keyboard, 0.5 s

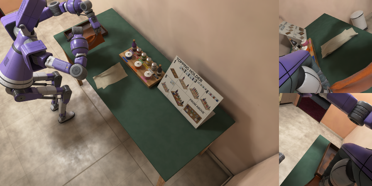R -514 1213 1197, 0 100 1, -61 -1 79, 0, tips 15 42 126, 16 55 127, 6 45 63, -10 43 56. L -362 1217 1313, 1 100 -2, -61 2 79, 0, tips 15 -36 126, 17 -51 125, 6 -45 63, -10 -43 56. Base. Camera 1367, -1 85 52, 100 1 0

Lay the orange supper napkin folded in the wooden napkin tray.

R> a2 r28 w38 L> a1 r27 w36
